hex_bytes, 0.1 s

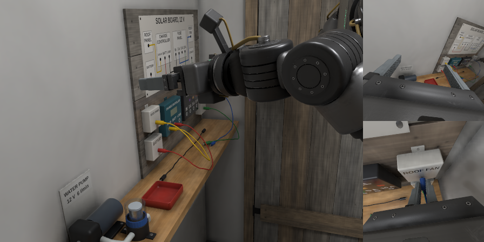R 118 343 1596, -58 74 34, 36 -14 92, 14. L -26 105 579, -69 15 71, 72 1 70, 110. Base. Camera 553, -2 31 95, 100 6 0

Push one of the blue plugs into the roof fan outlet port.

80C804809800800800FF2800800800800800800000800800800
